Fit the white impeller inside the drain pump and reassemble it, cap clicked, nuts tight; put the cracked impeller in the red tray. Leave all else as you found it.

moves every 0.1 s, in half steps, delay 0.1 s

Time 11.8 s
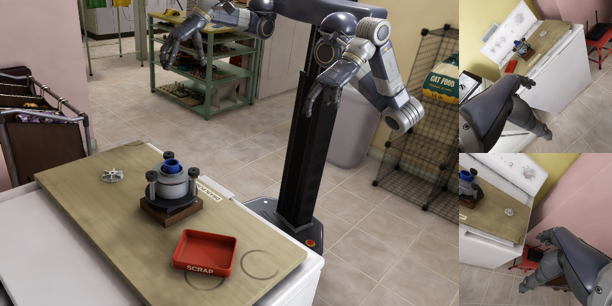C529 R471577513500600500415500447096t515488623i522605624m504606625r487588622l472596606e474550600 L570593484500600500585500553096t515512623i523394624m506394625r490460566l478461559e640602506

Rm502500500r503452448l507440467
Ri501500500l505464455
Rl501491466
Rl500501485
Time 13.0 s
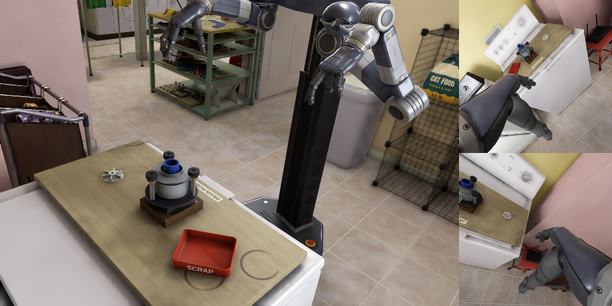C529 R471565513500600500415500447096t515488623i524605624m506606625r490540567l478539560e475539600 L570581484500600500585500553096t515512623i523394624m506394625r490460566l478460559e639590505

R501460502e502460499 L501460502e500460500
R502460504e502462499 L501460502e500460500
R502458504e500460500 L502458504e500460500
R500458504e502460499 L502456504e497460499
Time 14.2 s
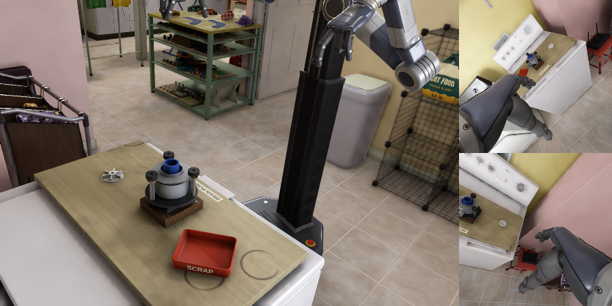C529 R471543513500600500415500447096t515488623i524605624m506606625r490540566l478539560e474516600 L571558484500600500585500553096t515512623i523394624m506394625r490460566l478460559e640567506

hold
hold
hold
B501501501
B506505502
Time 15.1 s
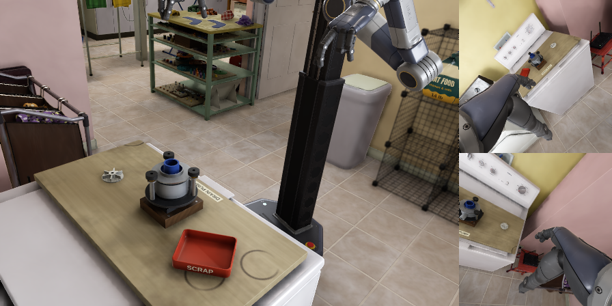C529 R471542504500600500416500446096t515488623i524605624m506606625r490540566l478539560e472516587 L571558477500600500584500554096t515512623i523394624m506394625r490460566l478460559e639567497

B538535516
B541539517
B544542519
B547545520
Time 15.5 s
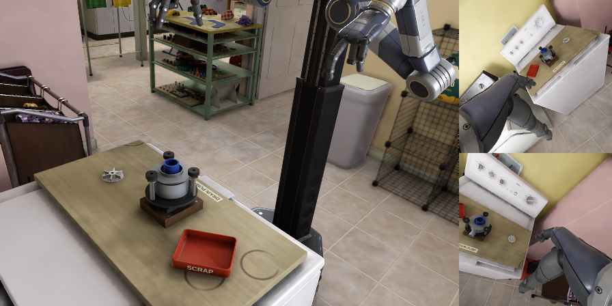C529 R470543474500600500419500441096t515488623i524605624m506606625r490540566l478539560e467516557 L571558452500600500581500559096t515512623i523394624m506394625r490460566l478460559e639567476

B548546521
B548546521
B548546521
B547544520
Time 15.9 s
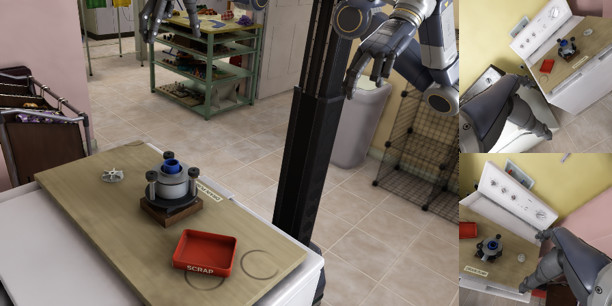C529 R472543438500600500423500436096t515488623i524605624m506606625r490540566l478539560e463516521 L574558423500600500577500564096t515512623i523394624m506394625r490460566l478460559e640567451

B544541519
B540538518
B535534516
B530528513
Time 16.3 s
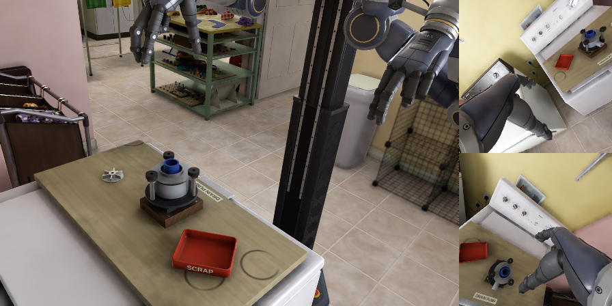C529 R476543407500600500427500432096t515488623i524605624m506606625r490540566l478539560e462516490 L579558397500600500573500568096t515512623i523394624m506394625r490460566l478460559e643567431

B524523510
B518517508
B511510505
B505504502
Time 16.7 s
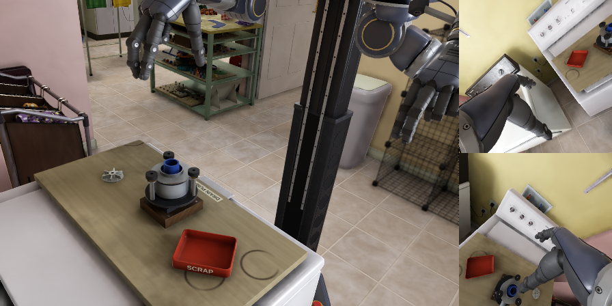C529 R479543390500600501429500430096t515488623i524605624m506606625r490540566l478539560e462515476 L582558384500600500571500570096t515512623i523394624m506394625r490460566l478460559e644567421

hold
hold
hold
hold
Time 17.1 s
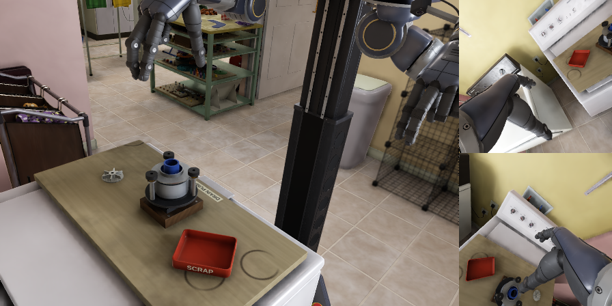C529 R478542391500600500429500430096t515488623i524605624m506606625r490540566l478539560e462516476 L582558385500600500571500570096t515512623i523394624m506394625r490460566l478460559e644567421

hold
hold
hold
hold
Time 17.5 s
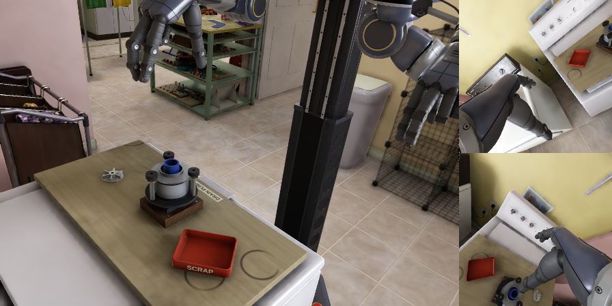C529 R479543390500600500429500430096t515488623i524605624m506606625r490540566l478539560e462516476 L582558383500600501571500570096t515512623i523394624m506394625r490460566l478460559e644567421

R499498506 E498501
E481510
E452525
E420541
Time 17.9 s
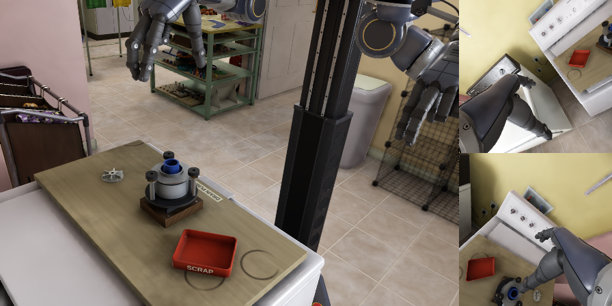C529 R479543390500600500429500430096t515488623i524605624m506606625r490540566l478539560e462516476 L582558384500600500571500570096t515512623i523394624m506394625r490460566l478460559e644567421

E401551
E401551
E422540
hold
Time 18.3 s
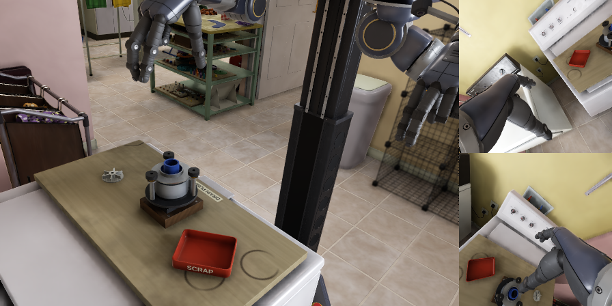C529 R479543390500600500429500430096t515488623i524605624m506606625r490540566l478539560e462516476 L582558384500600500571500570096t515512623i523394624m506394625r490460566l478460559e644567421

hold
hold
hold
hold
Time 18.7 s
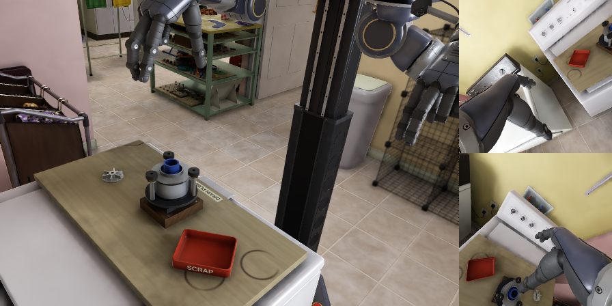C529 R479543390500600500429500430096t515488623i524605624m506606625r490540566l478539560e462516476 L582558384500600500571500570096t515512623i523394624m506394625r490460566l478460559e644567421

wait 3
L501502504
L504506504503500500500
L506512506506498500500
L507518507507496499500e506506514
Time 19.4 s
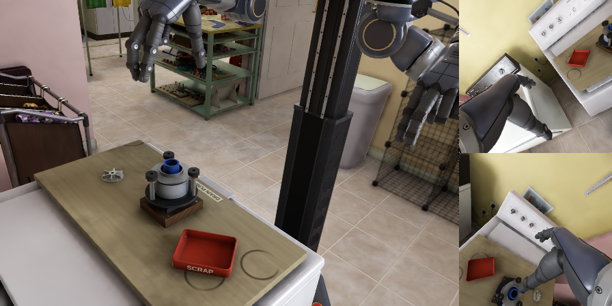C529 R479543390500600500429500430096t515488623i524605624m506606625r490540566l478539560e462516476 L582559384500600502571499571096t515512623i523394624m506394625r490460566l478460559e644568422

L510524510510496499500e507508521
L513530513511496500500e504514527
L516536515513496501500e504518533
L516542518516496501500e504518535
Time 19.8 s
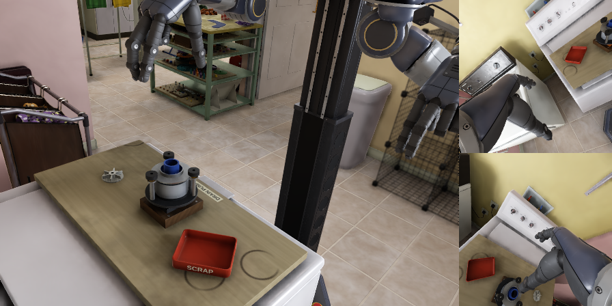C529 R479543390500600500429500430096t515488623i524605624m506606625r490540566l478539560e462516476 L585566386500600510569493572096t515512623i523394624m506394625r490460566l478460559e646571428

L516546521517496500500e503520540
L514550525518496501500e499522544
L513552530520494503500e497524548
L511554534523494506500e496524550
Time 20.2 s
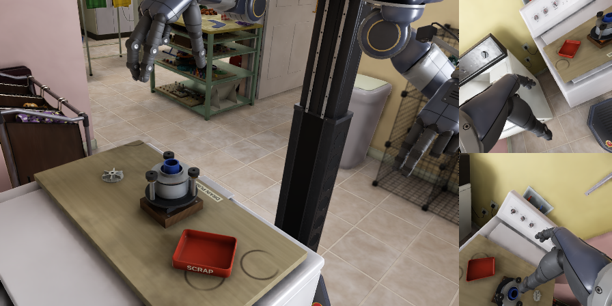C529 R479543390500600500429500430096t515488623i524605624m506606625r490540566l478539560e462516476 L588577391498597524566483573096t515512623i523394624m506394625r490460566l478460559e646576439

L506556540524496507500e492526554
L502558544523496508500e486528557
L496558547523496511500e482528558
L487556550524498513500e478530557
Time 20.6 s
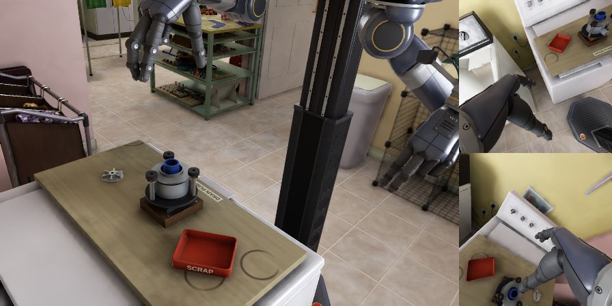C529 R479543390500600500429500430096t515488623i524605624m506606625r490540566l478539560e462516476 L589590400491591541565474571096t515512623i523394624m506394625r490460566l478460559e643583452

L479552552523498514500e472530557
L471548552521500518500e465530558
L463544551520500523500e459530555
L454538550517500523500
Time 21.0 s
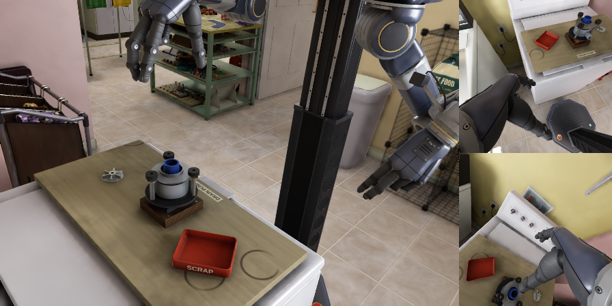C529 R479543390500600500429500430096t515488623i524605624m506606625r490540566l478539560e462516476 L583601412480580556568471567096t515512623i523394624m506394625r490460566l478460559e635590465

L445528547514502525500
L438520543511504528500e442530538
L432512534509504528500e438532531
L427504526506504528500e432532523
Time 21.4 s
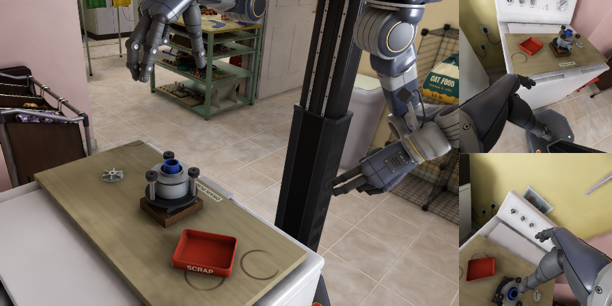C529 R479543390500600500429500430096t515488623i524605624m506606625r490540566l478539560e462516476 L571606421467570564574477563096t515512623i523394624m506394625r490460566l478460559e625595473

L424494520502504530500e431528516
L421484512497504531500e429526509
L424476503492506531500e429526497
L426468495487506530500e432524486
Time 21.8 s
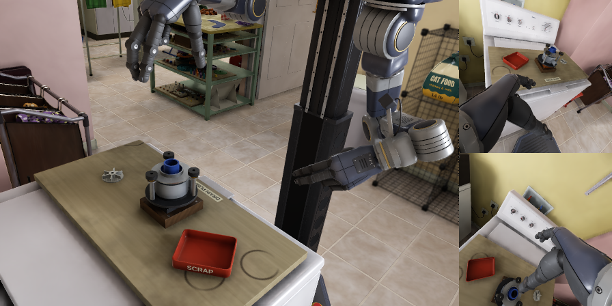C529 R478543390500600500429500430096t515488623i524605624m506606625r490540566l478539560e462516476 L551605424453558566580497560096t515512623i523394624m506394625r490460566l478460559e606603476

L431462488483506528500e435522478
L435458480480508526500e439520468
L441454478477508523500e446516461
L449452475475506520500e453512456
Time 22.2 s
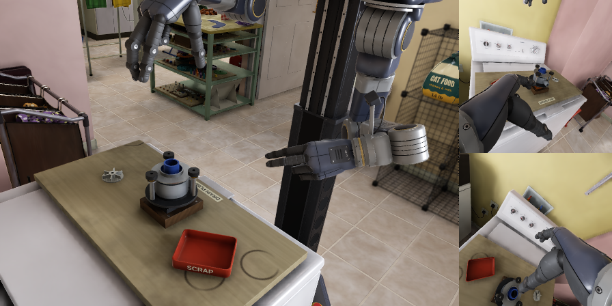C529 R478543390500600500429500430096t515488623i524605624m506606625r490540566l478539560e462516476 L536596420445557561582521554096t515512623i523394624m506394625r490460566l478460559e593607469

L457452472472506517500e460510449
L465452470469508514500
L470456470468506510500
L477460472467506504500e488502438
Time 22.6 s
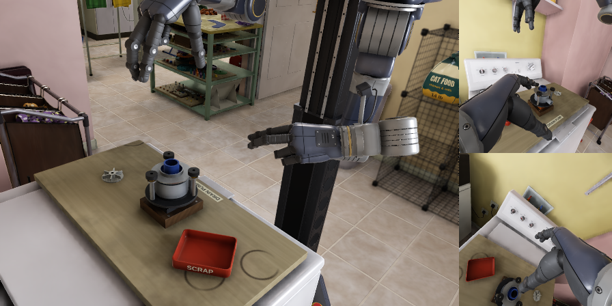C529 R478543390500600500429500430096t515488623i524605624m506606625r490540566l478539560e462516476 L526586413441563551581541542096t515512623i523394624m506394625r490460566l478460559e585609457

L483466472467506502500e500500435
L491470469466506497500e508496432
L496478473467506493500e515492436
L501486476469506492500e524490442
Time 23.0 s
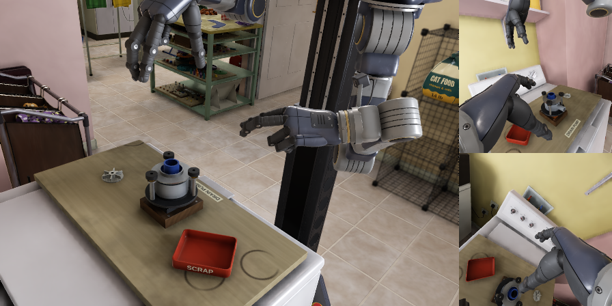C529 R478543390500600500429500430096t515488623i524605624m506606625r490540566l478539560e462516476 L523579405444574537583549526096t515512623i523394624m506394625r490460566l478460559e587608443

L507492476472506489500e531488446
R501498504 L511500477474504486500e535486450
L515506479476504485500e541484456
L520510480477504483500e542482460
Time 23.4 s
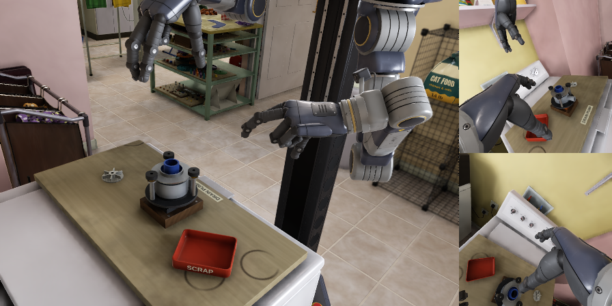C529 R479543390500600500429500430096t515488623i524605624m506606625r490540566l478539560e462516476 L525579399453585522588545513096t515512623i523394624m506394625r490460566l478460559e595605432

L521514482480504480500e545480466
L524520484482504479500e547478470
L528524486484502479500e548478477
L532524487487502479500e547478481
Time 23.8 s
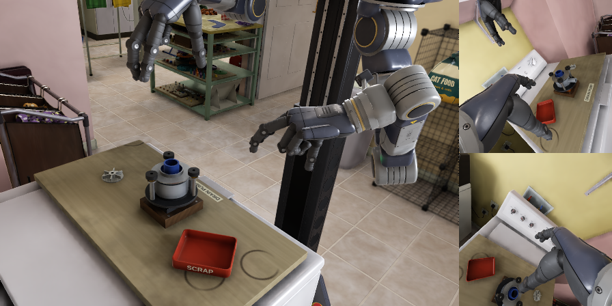C529 R479543390500600500429500430096t515488623i524605624m506606625r490540566l478539560e462516476 L531584394467594510595532504096t515512623i523394624m506394625r490460566l478460559e605601426

L532524490490502479500e544480484
L532526493491502480500e544480490
L532526493493502482500e544480493
L531524494494500483500e538480496
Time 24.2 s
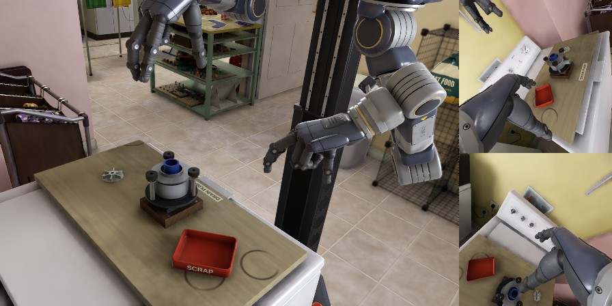C529 R479543390500600500429500430096t515488623i524605624m506606625r490540566l478539560e462516476 L539590390482598503598517501096t515512623i523394624m506394625r490460566l478460559e615596424

L531522497496500484500e534482497
L530520498497502486500e530484498
L525518500499500487500e525484500
L521516501499500490500e523486500
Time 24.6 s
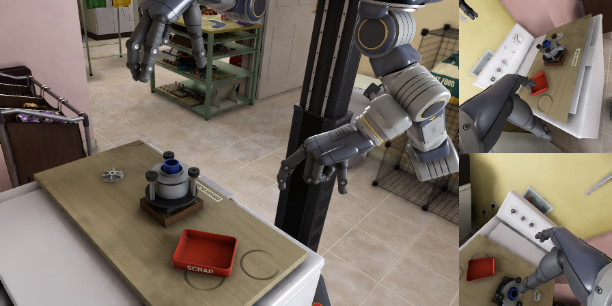C529 R479543390500600500429500430096t515488623i524605624m506606625r490540566l478539560e462515476 L546595389494600501600506500096t515512623i523394624m506394625r490460566l478460559e622593424

L518512501499500493500e517490500
L513508501500500494500e511492497
L508504503e506494497
L506502503500500497500
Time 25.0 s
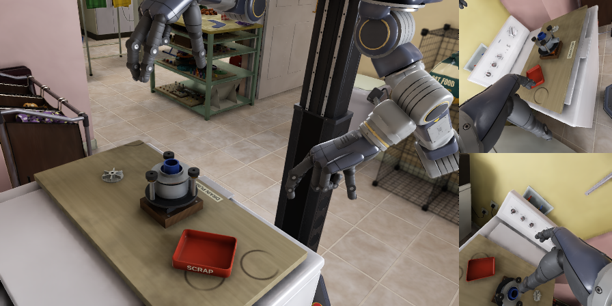C529 R479543390500600500429500430096t515488623i524605624m506606625r490540566l478539560e462516476 L549598389499600500600501500096t515512623i523394624m506394625r490460566l478460559e624591425

hold
hold
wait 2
L499498504
L500496506
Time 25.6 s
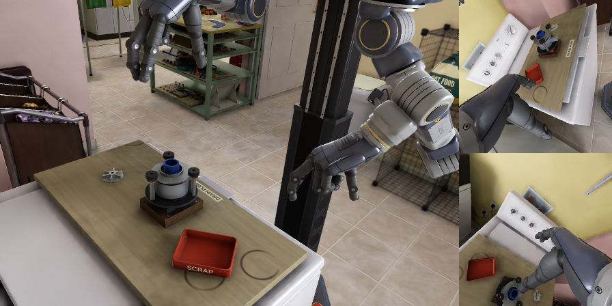C529 R479543390500600500429500430096t515488623i524605624m506606625r490540566l478539560e462516476 L550598389500600500600500500096t515512623i523394624m506394625r490460566l478460559e625591425

hold
hold
R503516511t500502501i500496501m500498500 Lt500498501i500504501m500502500
R506538520t500510501i500486501m500489500 Lt500490501i500514501m500511500
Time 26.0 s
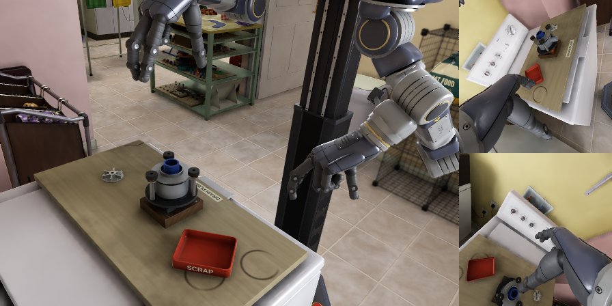C529 R479544391500600500429500430096t515488623i524604625m506606625r490540566l478539560e462517476 L550598389500600500600500500096t515512623i523396625m506394625r490460566l478460559e625591425

R507562530t500511501i500486501m500488500 Lt500489501i500514501m500512500
R509578537t500513501i500489500m500488500e470538521 Lt500487500i501511500m500512500
R510586541t500512500i500489500m500488500 Lt500488500i501511500m500512500
R514590542t500512500i500489500m500488500 Lt500487500i500511500m500512500
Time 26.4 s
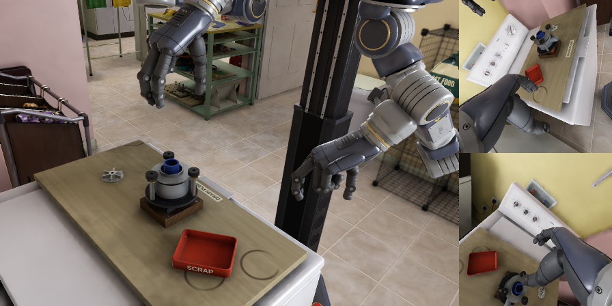C529 R481560397500600500429500430069t515504625i524587626m506590625r490540566l478539560e455525480 L550598389500600500600500500069t515496624i524413626m506410625r490460566l478460559e625591425

R514592542t500511500i500489500m500488500 Lt500486500i500511500m500512500
R511592542t500511500i500489500m500488500e480544520 Lt500488500i500512500m500512500
R511590542t500510500i500489500m500488500e483542523 Lt500490500i500511500m500512500
R511590542t500509500i500494500m500495500e487548521 L499500504t500491500i500506500m500505500
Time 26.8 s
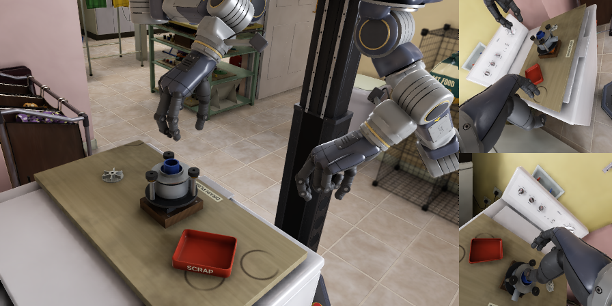C529 R484581406500600500429500430040t515518625i524572626m506574625r490540566l478539560e451536485 L550598389500600500600500500038t515480624i524429626m506426625r490460566l478460559e625591425

R511586540t500503500i500497500m500495500e492544517 Lt500498500i500503500m500505500
R511578537t500503500 Lt500497500
R509560528t500504499i500497499m500497499 Lt500497499i500503499m500503499
R506538520t501515497i499492498m500494498r500501498l501500498 Lt501487497i499507498m500506498r500500498l501500498
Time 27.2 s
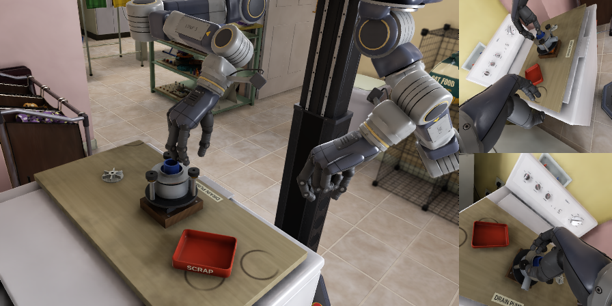C529 R486598413500600500429500430030t515523624i524568626m506569625r490540566l478539560e449545489 L550598389500600500600500500029t515475624i524432625m506431625r490460566l478460559e625591425

R503518511t500503499i500498499m500498499r500501500l501500500 Lt500499500i500499500m501500500r499500500l501500500
Rt500508498i500497499m500495499r500500498l500500498 Li500497501r500500501
Rt499494501i501505501m500503501r500500501l500500501 Lm500498501r500500501
Li500499500
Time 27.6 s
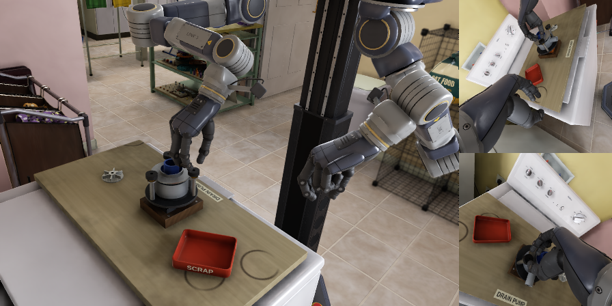C529 R486601414500600500429500430018t515531623i524565624m506565624r490540565l479539559e449546489 L550598389500600500600500500027t515474624i524432626m507432625r490460566l479461559e625591425

hold
Rt500498501
R499498504
R500498506
R500498506
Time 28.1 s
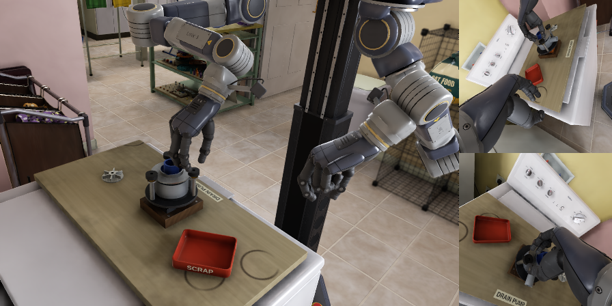C529 R486601415500600500429500430028t515525624i524568625m506568625r490541566l479539560e449546489 L550598389500600500600500500027t515474624i524432625m506432625r490460566l479461559e625591425

hold
hold
hold
R500510503
R500520503
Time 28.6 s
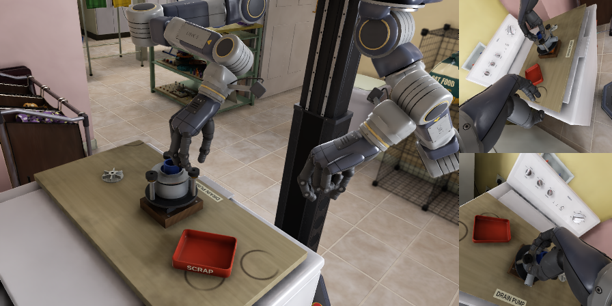C529 R486601415500600500429500430028t515526624i524568625m506568625r490541566l479539560e449547490 L550598389500600500600500500027t515474624i524432625m506432625r490460566l479461559e625591425

R500522503
R500520503e500502500
hold
R500502503
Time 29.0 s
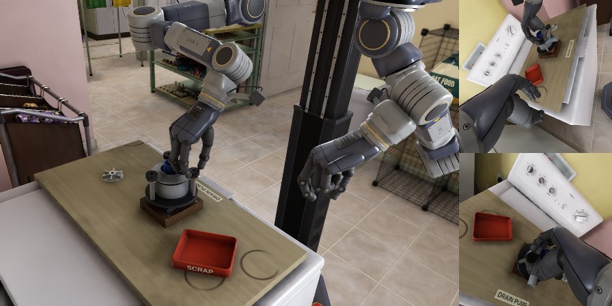C529 R486606415500600500429500430028t515526624i524568625m506568625r490541566l479539560e450548490 L550598389500600500600500500027t515474624i524432625m506432625r490460566l479461559e625591425

hold
hold
R500498503500498500500t500505500i500496500m500497500
R500498503500496500500t500506500i500490500m500490500
R500498503497496500500i500495500
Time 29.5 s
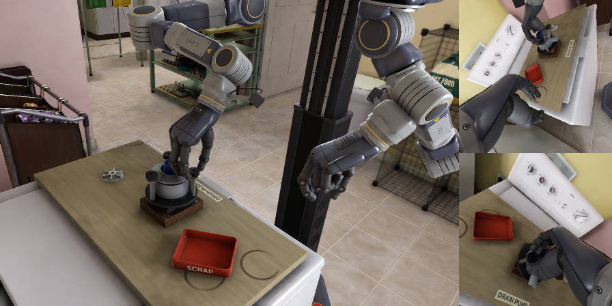C529 R486606415500600500430500429024t515528625i524566625m506567625r490541566l479539560e449548490 L550598389500600500600500500027t515474624i524432625m506432625r490460566l479461559e625591425

R500498503499496501500t501500500i499497500m500495500
R500500503500494500500t501510498i499496499m500498499l500500499
R500500503500490500500t502525491i498488496m500492495r500500497l500500498
R501500504500466500500t504537484i497482493m499485492l500500497
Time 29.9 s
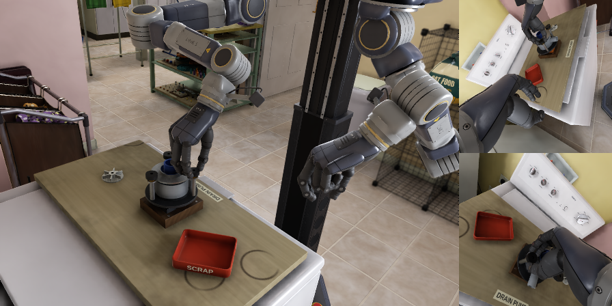C529 R486606415500600500433500426018t515528625i524562626m506561625r490541566l479539559e449548491 L550598389500600500600500500027t515474624i524432625m506432625r490460566l479461559e625591425

R500498503500438500500t505539482i497480492m499483492r500500497e471490552
R500498503500426500500i496479492m499483492r500500497l501501498
R500498503499432499500l501501498e475482551
R500498503499458499500r500500497l501501498
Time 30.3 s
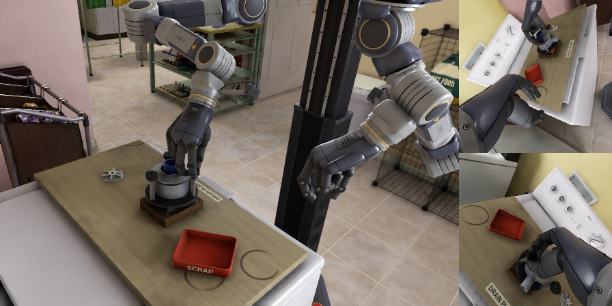C529 R486606415500600500472500404014t515532624i524562626m504560624r490541562l479540556e443545502 L550598389500600500600500500027t515474624i524432625m506432625r490460566l479461559e625591425

Ri497478491l500500498
R500498503500498500500t502533485i497479491m502487493r500500497l500500498
Rt501525490i497484494m502490496l500500498
Rt501524491i496485495m501491496r499501498l500500498
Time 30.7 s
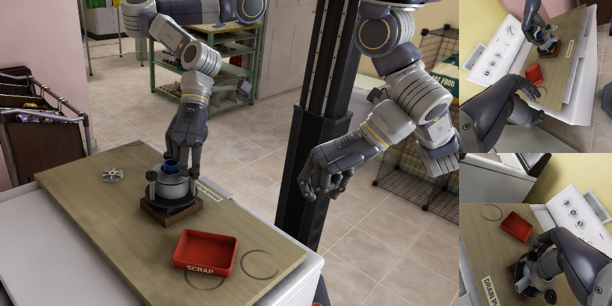C529 R486606415500600500484500401015t515531624i525562626m505560625r491540559l479541553e442544504 L550598389500600500600500500027t515474624i524432625m506432625r490460566l479461559e625591425

Ri497485495r499501498l500501498
Rt501524491
Rt501523492i497485495r500501499l500501499
R501500504r500502499
Rt502525490i497484494
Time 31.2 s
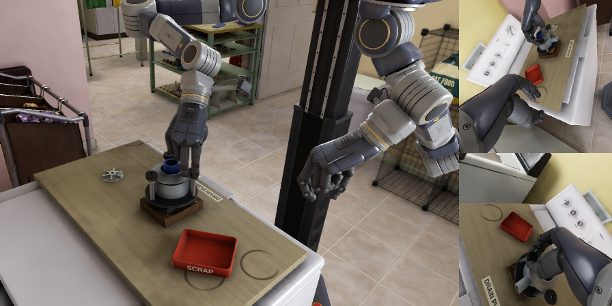C529 R486606415500600500484500401016t514531624i524562626m505561625r490542556l478542551e442545504 L550598389500600500600500500027t515474624i524432625m506432625r490460566l479461559e625591425

Rm500489495
Rt503527490i497484494
Rm500488495
R501500504501484501500t502522493i497487496m501491496e496476501
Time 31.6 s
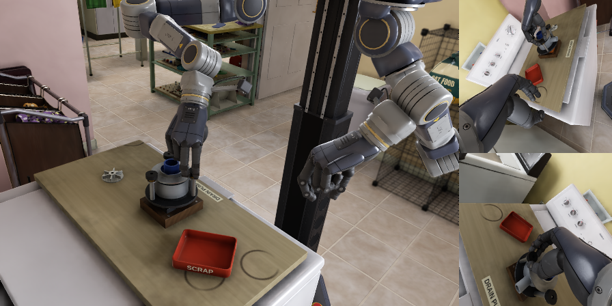C529 R486606415500600500484500401015t514531624i525562626m505561625r490543556l478542551e442545504 L550598389500600500600500500027t515474624i524432625m506432625r490460566l479461559e625591425

R501500504501456501500t501517494i497489496m501493497
R501500504500438500500t501516495i497490496m500494497
R501500504500434500500t501515495
R499498504500434500500i498491497
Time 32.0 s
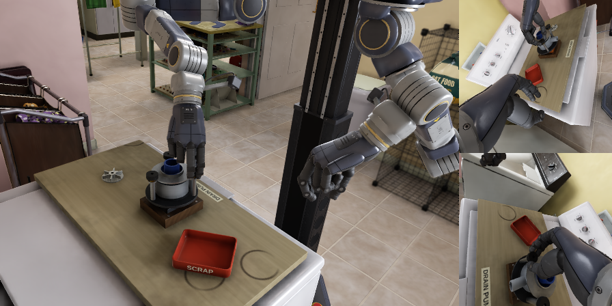C529 R487606415500600500524501403017t514531624i524563625m506562625r490543556l478542551e440540506 L550598389500600500600500500027t515474624i524432625m506432625r490460566l479461559e625591425

R499498504500436500500t501513496m501494498
R499500504500434500500t500512497i499491498e507532490
R500498503500428500500t500511497m500495498e513530476
R500498503501422499500t500510497m500495498
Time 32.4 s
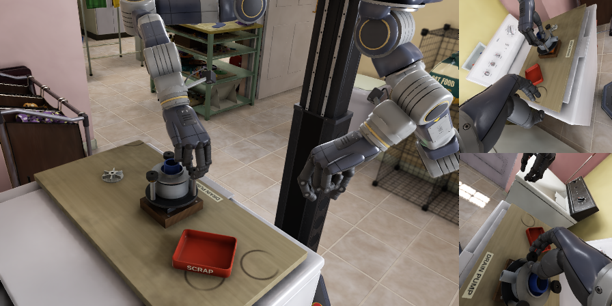C529 R486606415499600500569501427017t514530624i525563626m506562625r490543556l478542551e442545504 L550598389500600500600500500027t515474624i524432625m506432625r490460566l479461559e625591425

R500500506501416499500e527524445
R500498506500404500500
R499498504499394501500i498492497e552500408
R500498503500392500500t501509498i498493498
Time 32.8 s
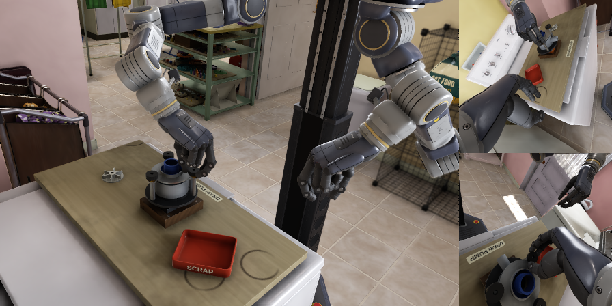C529 R486606415500600500600500490017t514530624i524562626m506562625r490543556l478542551e450548489 L550598389500600500600500500027t515474624i524432625m506432625r490460566l479461559e625591425

R500498503500392500500t501507499i498494498m500496499e580478396
R499498504500392500500t501508498
R499496504500410500500t501510498i499493498
R499498504501452501500t500511497m500496498
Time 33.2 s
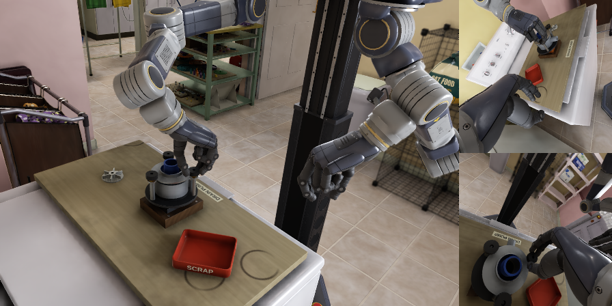C529 R487605415501600500578499562018t515529625i524562626m506562625r490543556l478542551e467545470 L550598389500600500600500500027t515474624i524432625m506432625r490460566l479461559e625591425

R499498504500486503500
hold
R497498506499500501500t500510498
R499498504
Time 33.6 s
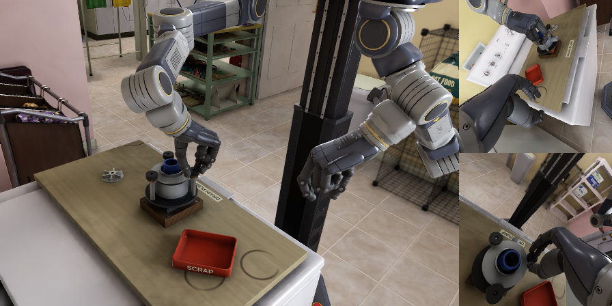C529 R487605415500600500574500567018t514529625i524562626m506562625r490543556l478542551e469544468 L550598389500600500600500500027t515474624i524432625m506432625r490460566l479461559e625591425

Rt501506499i499496499m500497499
R499498504500502500500t500501500i500499500m500499500
R499498504500522500500t500499500i500501500m500501500 L500498503
R499498504500562500500t500498500i500502500m500503500e446508545
